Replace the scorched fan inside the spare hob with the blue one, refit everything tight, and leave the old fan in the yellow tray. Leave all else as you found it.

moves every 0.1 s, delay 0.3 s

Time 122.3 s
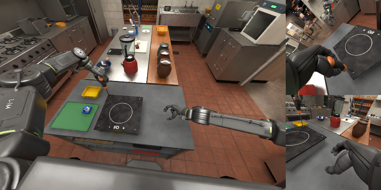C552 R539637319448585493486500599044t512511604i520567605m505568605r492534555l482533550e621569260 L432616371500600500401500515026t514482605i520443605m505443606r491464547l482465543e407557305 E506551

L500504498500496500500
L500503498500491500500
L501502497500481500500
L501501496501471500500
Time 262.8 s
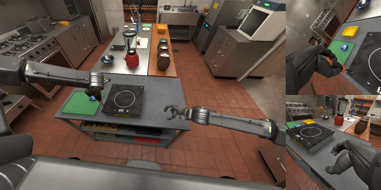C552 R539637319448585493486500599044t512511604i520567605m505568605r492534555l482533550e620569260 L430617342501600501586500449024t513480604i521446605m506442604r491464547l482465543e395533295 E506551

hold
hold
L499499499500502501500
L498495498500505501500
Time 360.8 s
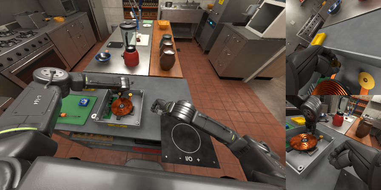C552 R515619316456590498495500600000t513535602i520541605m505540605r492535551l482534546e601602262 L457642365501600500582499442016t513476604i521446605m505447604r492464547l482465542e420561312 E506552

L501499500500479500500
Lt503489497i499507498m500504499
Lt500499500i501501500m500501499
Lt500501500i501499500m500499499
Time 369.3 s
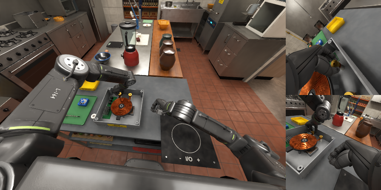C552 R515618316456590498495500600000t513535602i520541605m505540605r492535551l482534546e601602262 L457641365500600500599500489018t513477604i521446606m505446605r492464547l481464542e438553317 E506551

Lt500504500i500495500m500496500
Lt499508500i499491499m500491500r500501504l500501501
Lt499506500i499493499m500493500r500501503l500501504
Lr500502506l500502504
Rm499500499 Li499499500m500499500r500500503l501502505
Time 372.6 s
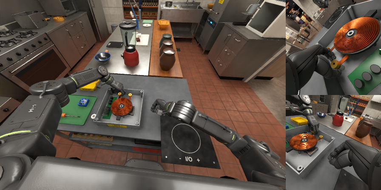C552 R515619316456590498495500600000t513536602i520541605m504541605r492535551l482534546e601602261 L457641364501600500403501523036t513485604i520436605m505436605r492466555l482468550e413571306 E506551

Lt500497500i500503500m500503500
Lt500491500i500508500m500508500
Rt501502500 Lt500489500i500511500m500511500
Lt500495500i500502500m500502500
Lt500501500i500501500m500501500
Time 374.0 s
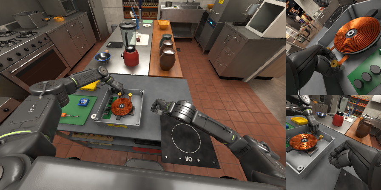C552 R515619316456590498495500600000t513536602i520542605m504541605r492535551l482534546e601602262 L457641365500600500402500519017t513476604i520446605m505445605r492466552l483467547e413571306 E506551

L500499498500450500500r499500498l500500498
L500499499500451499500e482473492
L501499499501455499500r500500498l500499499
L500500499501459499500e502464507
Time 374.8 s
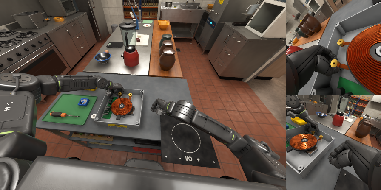C552 R515618316456590498495500600000t513536602i520542605m504541605r492535551l482534546e601602262 L457641365498600500426499433016t514475604i521446605m504446605r492466548l482466544e400558301 E506551

L499499500501451500500
L499499501501446500500t508482494r499499499
L498500502500444500500
Rt500501499 L498500502499443499500e525512516
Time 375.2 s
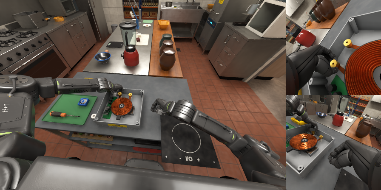C552 R515618316456590498495500600000t513536602i520542605m504541605r492535551l482534546e601602262 L457641364499600500458499409016t508474603i521446605m507443606r492465548l482465543e399559300 E506552

L499500501499443499500t509482493i498512496
L500500499499444500500e538504524
L501500498499444501500e542495526
L501500498499444501500e551479531
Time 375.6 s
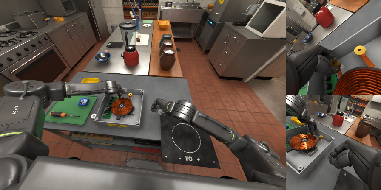C552 R515618316456590498495500600000t513536602i520542605m504541605r492535551l482534546e601602262 L457641365500600500517500401017t512475604i520446605m506446605r491464547l482465543e402566301 E506552

L501500499499445501500e559469532
L500499499500446502500e562467528
L500499500500449502500e562471522
L500498500500455502500e554480515
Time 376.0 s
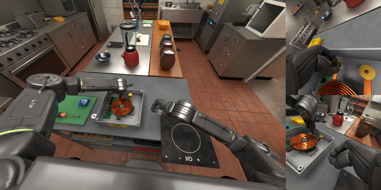C552 R515619316456590498495500600000t513536602i520542605m504541605r492535551l482534546e601602262 L457642365501600500570499429017t513475604i520445605m506446604r491464547l482465543e414565309 E506551

L500498500500464501500e542487509
Rt501502500 L500499500500477500500
L500499500t503486496i499507498m499506498
Lt501497500i500502500m500501500
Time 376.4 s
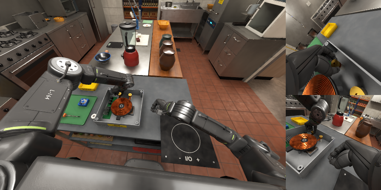C552 R515619316456590498495500600000t513536602i520542605m504541605r492535551l482534546e600602262 L456642365500600500597500474017t514476604i520446605m506447604r491464547l482465543e432555316 E506551

L500499499499498500500t501500500i500499500m500499500
Lt501501500i500498500m501499500
Lt501501500i500497500m500498500
Lt501501500i500497500m500497500
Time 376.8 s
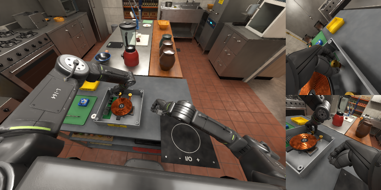C552 R515619316456590498495500600000t513536602i520542605m504541605r492535551l482534546e601602262 L457642365500600501599500488019t512477604i520445605m506446605r491464547l482465543e438554317 E506552

Lt501506500i500493500m500492500r500500501l500500501
Lt500507500m500492500r500503503l501502502
Lt500505500r500501505l500501504
Lr500501503l500501503
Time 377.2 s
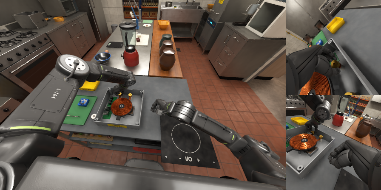C552 R515619316456590498495500600000t513536602i520542605m504541605r492535551l482534546e601602262 L457641365500600500599500489024t513479604i520442605m506443605r491464547l482465543e438554317 E506551

L500498499500503500500r500500502
L500493499500513500500m499500500r500500502l500500501
L500487499500527500500l501500501
L499483499500544500500e476472495
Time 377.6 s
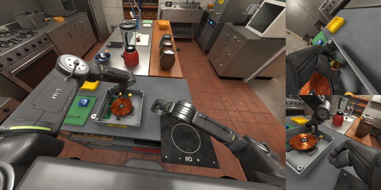C552 R515619316456590498495500600000t513536602i520542605m504541605r492535551l482534546e601602261 L457641365500600500599500489036t513485604i520437605m506436605r491466551l482467546e438554317 E506552

L499482498500558500500r500500502l500500501e459474489
L500485497500568500500l500500501e442489482
L501489497499572499500r500500502l500500501e429509474
Re500500501 L501493498500573499500l500500501e426523467
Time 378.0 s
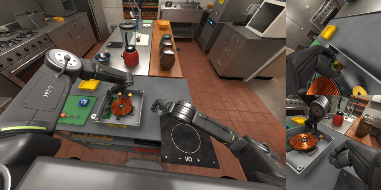C552 R515619316456590498495500600000t513536602i520542605m504541605r492535551l482534546e601602261 L457638365500600500591500458036t513485604i520437605m505436605r491466553l482467547e434549316 E506551

L499495499501574499500l500500501e434522465
L498497499502574500500e447516466
L498498499502571499500l501500501e463508475
L499498499502560499500e477502484
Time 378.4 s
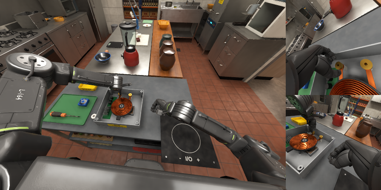C552 R515619316456590498495500600000t513536602i520542605m504541605r492535551l482534546e601602262 L457635364500600498534498406036t513485604i520437605m505436605r491466555l482467549e414548310 E506552

L500498500502548498500
L500497501502540498500
L499498502501536499500e503495502
L499499503502536500500
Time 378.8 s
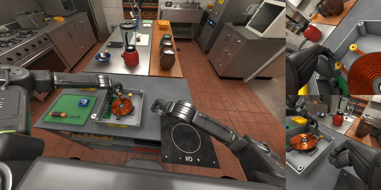C552 R515618316456590498495500600000t513536602i520542605m504541605r492535551l482534546e601602262 L457635364499600498461498408036t513485604i520437605m505436605r491466555l482467550e400551301 E506552

L500500502501539500500e493540492
L500502500501541499500
L499505498500548498500
Rt500501499 L500510498500557498500
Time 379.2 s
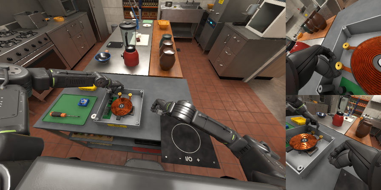C552 R515619316456590498495500600000t513536602i520542605m504541605r492535551l482534546e601602262 L457635365498600499427498431036t513485604i520437605m505436605r491466555l482467550e400550301 E506552

L502513498500560498500
L503516498500555497500
L503513497501541498500
L501508497501524499500
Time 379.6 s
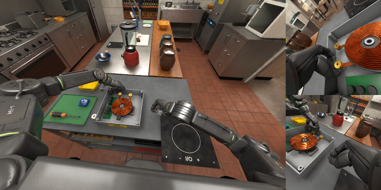C552 R515619316456590498495500600000t513536602i520542605m504541605r492535551l482534546e601602262 L456637365498600499402498479036t513485604i520437605m505436605r491466555l482467550e402564301 E506552

L500503497
hold
Rt501502500
hold
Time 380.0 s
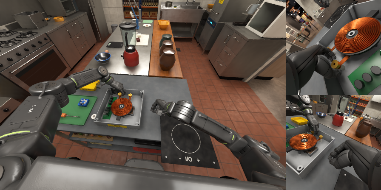C552 R515619316456590498495500600000t513536602i520542605m504541605r492535551l482534546e601602261 L457642364500600500402500521036t513485604i520437605m505436605r491466555l482467550e413572306 E506551

hold
L501499499500500500500t500495500i500505500m500505500
Lt500489500i500511500m500511500
L500499499t500497500i500501500m500501500
Lt500490498i499504499m500504499r500500499l500500499
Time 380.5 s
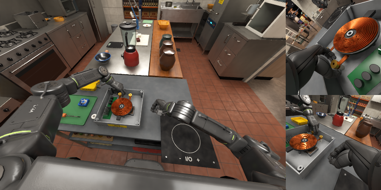C552 R515619316456590498495500600000t513536602i520542605m504541605r492535551l482534546e601602261 L457642365500600500403500523036t513485604i520437605m505436605r491466555l482467550e414572307 E506551

Lt499498500i500503500m500503500r500500501l500500501
Lt499497500i500504500m500504500
Lt500501500i500499500m500499500r500500501l500500501
Lt501492498i499502499m500502499r500500499l500500499
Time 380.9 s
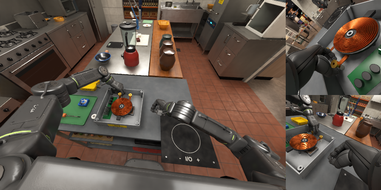C552 R515619316456590498495500600000t513536602i520542605m504541605r492535551l482534546e601602261 L457642365500600500403500523022t513477604i520443605m505442605r491466555l482467549e414572307 E506552

Lt502483495i499506498m500506497r500500497l500500498
Lt502479493i499509497m500510496l501500498
L501499499500496500500t502481493l501500498
L501499498500488500500t502481493i498510497m500510496r500500498l501499498e490495497
L501499498500477500500m500510497r500500498
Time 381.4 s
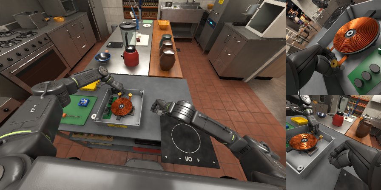C552 R515619316456590498495500600000t513536602i520542605m504541605r492535551l482534546e601602261 L457642365500600500403500523019t513475604i520444605m505444605r491466555l482467549e414572307 E506552

L501499498500467500500r500500498l500500498
L501499499500458500500r500500498l500500498
L501499499500452500500
L500499499501451499500r500500498l500500498e476477487
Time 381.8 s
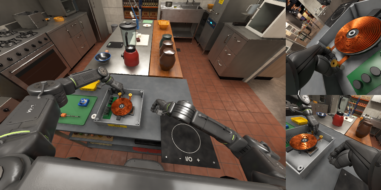C552 R515619316456590498495500600000t513536602i520542605m504541605r492535551l482534546e601602262 L457642365500600500401500513017t513475604i520445604m505445604r492466552l482466547e411570305 E506551

L501499499501453499500
L501499499501456499500r500499498l500499498
L501499498500460498500e502468506
L501499498500463498500e500487502
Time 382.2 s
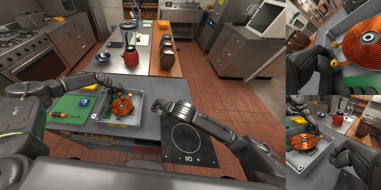C552 R515619316456590498495500600000t513536602i520542605m504541605r492535551l482534546e601602262 L457642365498600500407498464017t513475604i520444605m505445605r492466550l482466545e402566301 E506552

L501499498500465498500
L501499499500462499500r500499499
L500499500501455499500
L500499501501449500500
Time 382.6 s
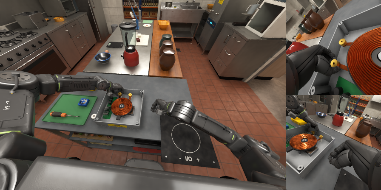C552 R515619316456590498495500600000t513536602i520542605m504541605r492535551l482534546e601602262 L457642365499600500432499427017t513475604i520444605m505445605r492465548l482465543e400556301 E506551

L499500501501445500500
L499500502500443500500t508482494
L499500501500443500500e528513518
L499500500499444500500
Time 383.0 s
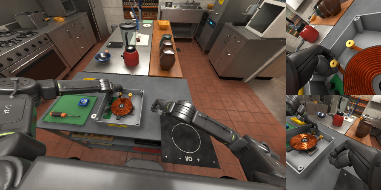C552 R515618316456590498495500600000t513536602i520542605m504541605r492535551l482534546e601602262 L457641364500600500470500405017t509473603i520444605m507443606r492464548l482465543e399562300 E506551

L500499499499444500500e539500525
L500500499499444500500e546488529
L500500499499445501500e554472532
L500500499500445502500e560465530
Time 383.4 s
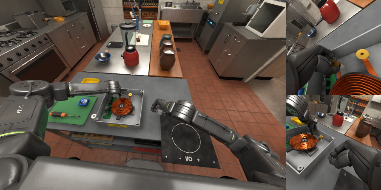C552 R515618316456590498495500600000t513536602i520542605m504541605r492535551l482534546e601602262 L457641365500600500530500405017t513475604i520445605m505445605r492464547l482465543e406567303 E506551

L499499499500446502500e563468526
L499499499500451502500e558476519
L499499500500458501500t502480492e550484513
Rt500501499 L499499500500469501500
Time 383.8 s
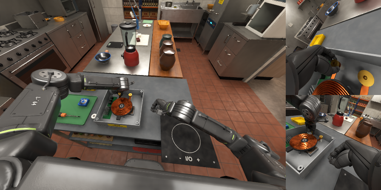C552 R515618316456590498495500600000t513536602i520542605m504541605r492535551l482534546e601602262 L457641365501600500579499438017t514475604i520444605m505445605r492464547l482465543e420561312 E506552

Lt502481493m500507497e523496504
L499499499t502490497i500504499m500504498
Lt501500500i500499500m500501500
Lt501500500i500498500m500499500
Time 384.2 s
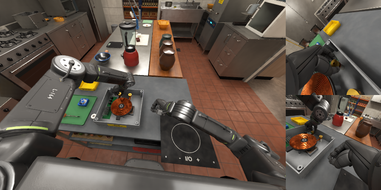C552 R515618316456590498495500600000t513536602i520542605m504541605r492535551l482534546e600602262 L456641365500600501598500482017t513475604i520445605m505446605r492464547l482465543e435554317 E506552

Lt502501500i500497500m500498500
Lt502501500i500497500m500497500
Rt501502500 Lt501502500i500496500m500496500
Lt500507500i500494500m500493500r500501503l500501503
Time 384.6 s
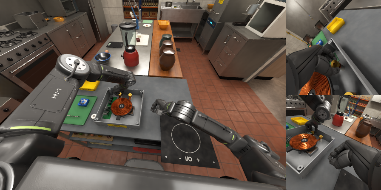C552 R515619316456590498495500600000t513536602i520542605m504541605r492535551l482534546e601602262 L457641365499600501599501489020t513478604i520444605m505445605r492464547l482465543e438553317 E506551

Lt499507500i500496501
Lt499505500r500502504l501502503
Li500499500r500501505l501501504
L500496498500507499500
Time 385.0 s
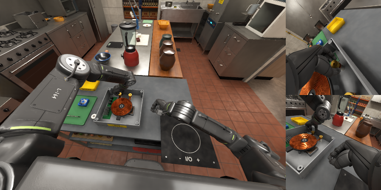C552 R515619316456590498495500600000t513536602i520542605m504541605r492535551l482534546e601602261 L457641365499600500599501489028t514480604i520440605m505440605r492465548l482465543e438553317 E506551

L500490498500517499500l500500503
L500485499500534500500r500500502
L500482499500551500500
L500484498499563500500e453481487
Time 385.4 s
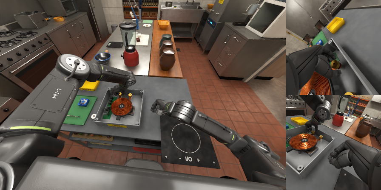C552 R515619316456590498495500600000t513536602i520542605m504541605r492535551l482534546e601602261 L457641365500600500599500488036t513485604i520437605m505437605r492466554l482467548e438553317 E506552

L500487497499570500500e436498479
L501490497500573499500e427514471
L500493499501573499500e427524466
L499495500501574499500e439520465
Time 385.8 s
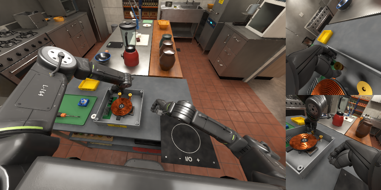C552 R515619316456590498495500600000t513536602i520542605m504541605r492535551l482534546e601602261 L456637365500600500583500444036t513485604i520437605m505437605r492466555l482467550e429546315 E506551

L498497499502574500500e453513469
L499498499502567499500e468505477
L499498500502555499500
L500498500502544498500
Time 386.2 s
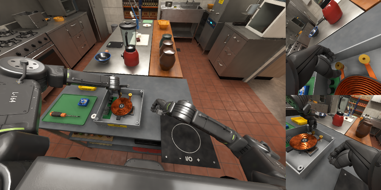C552 R515618316456590498495500600000t513536602i520542605m504541605r492535551l482534546e601602262 L458634364500600498516498401036t513485604i520437605m505437605r492466556l482467550e407550306 E506552

Re500499501 L499498502502538499500e504489503
L500498502501536499500e500506500
L500500502501537499500e494528494
L501501501501540499500e495543494
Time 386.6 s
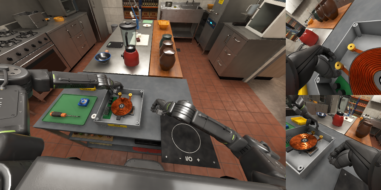C552 R515619316456590498495500600000t513536602i520542605m504541605r492535551l482534546e601602262 L457634364499600498451498413036t513485604i520437605m505437605r492466556l482467550e400550301 E506552

L500503499501543499500
L500506498500552498500
L501511498500560498500
L502514498500559498500
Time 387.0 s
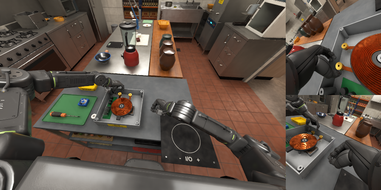C552 R515619316456590498495500600000t513536602i520542605m504541605r492535551l482534546e601602262 L457635365498600499421498439036t513485604i520437605m505437605r492466556l482467550e399555300 E506551

L503516498501550498500
L502512497501534498500
hold
hold
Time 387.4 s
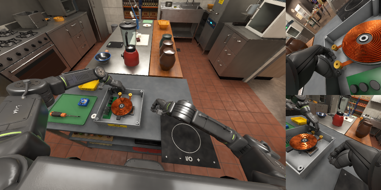C552 R515618316456590498495500600000t513536602i520542605m504541605r492535551l482534546e601602262 L457638365498600500400498494036t513485604i520437605m505437605r492466556l482467550e406567303 E506552

hold
hold
hold
Lt500498500i500501500m500502500
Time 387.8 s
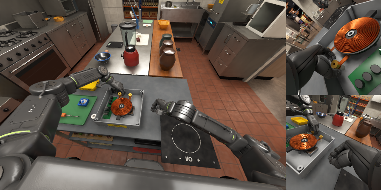C552 R515618316456590498495500600000t513536602i520542605m504541605r492535551l482534546e601602262 L457641365501600500403501523036t513485604i520437605m505437605r492466556l482467550e413571307 E506551

Lt500492500i500507500m500507500
Lt500488500i500511500m500511500
Lt500495499i500501500m500501499
Lt500501500i500500501m500501500
Lt500498500i500501500m500502500
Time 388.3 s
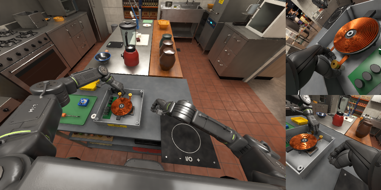C552 R515618316456590498495500600000t513536602i520542605m504541605r492535551l482534546e601602262 L457641365500600500403500523032t513483604i520438605m505439605r492466556l482467550e414571307 E506551

Lt501489498i499507499m500507499r500500498l500500499
Lt502480494i499511497m500510497l500500498
L500499499500499500500t502479493i499510497m499511496r500500497l501500498
L501499499500493500500t502479493i499510497m499511496l501500498e497496499
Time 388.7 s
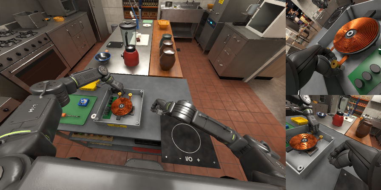C552 R515618316456590498495500600000t513536602i520542605m504541605r492535551l482534546e601602262 L457641365500600500403500523024t513479604i520442606m505443605r492466556l482467550e414571307 E506552

L501499499500484500500r500500498l501499498
L501499498500473500500i498510497r500500498l500500498
L500499499500463500500t502479492r500500498l500500498
L500499499500455500500
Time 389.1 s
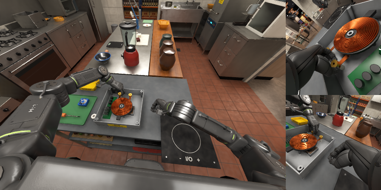C552 R515618316456590498495500600000t513536602i520542605m504541605r492535551l482534546e601602262 L457641365500600500402500521017t513475604i520446605m504446605r492466553l483467548e413571307 E506552

L500499499500451500500r500500498l500500498e472480484
L501499499500451499500
L501499499501454499500
L501499499501458499500t501480493r500499498l500499499
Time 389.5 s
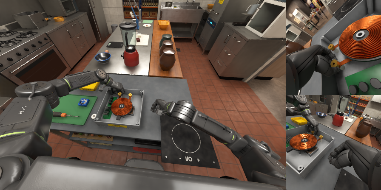C552 R515619316456590498495500600000t513536602i520542605m504541605r492535551l482534546e601602262 L457642365499600500401499486016t513475604i520446605m504446605r492467551l482467545e405569302 E506551

L501499498500461498500e502472505
L501499498500464498500e498493499
L501499498500463498500
L501499499501458499500r499499499l500499499
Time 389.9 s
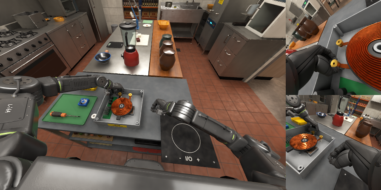C552 R515618316456590498495500600000t513536602i520542605m504541605r492535551l482534546e601602262 L457641365498600500421498439016t513475604i520445605m504447605r492466549l482467544e400559301 E506552

L500499500501451500500
L499499501501446500500t506482494
L499500502501444500500
L499500501500444500500t507482493i498511496m500512494r500499500e524512516
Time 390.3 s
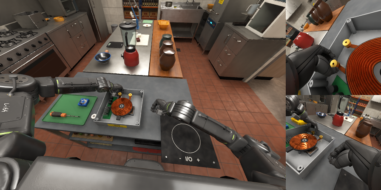C552 R515619316456590498495500600000t513536602i520542605m504541605r492535551l482534546e601602262 L457641364499600499452499413016t509474604i520446605m505444606r492466548l482466543e399559299 E506551

L500499500500444500500
L500499500500444500500e537500525
L500499499500444500500e542492527
L500499499499445501500e551480531
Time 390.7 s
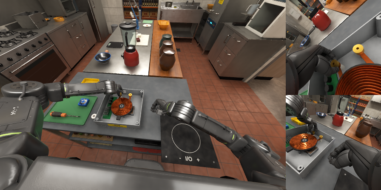C552 R515619316456590498495500600000t513536602i520542605m504541605r492535551l482534546e601602262 L457641365500600500508500400016t512475604i521446605m504446605r491465547l482465542e402566301 E506551

L500499499499445501500e558471531
L500499499499446502500e561469527
Rt500501499 L500498499500448502500e560472521
L500498499500454501500e555480516
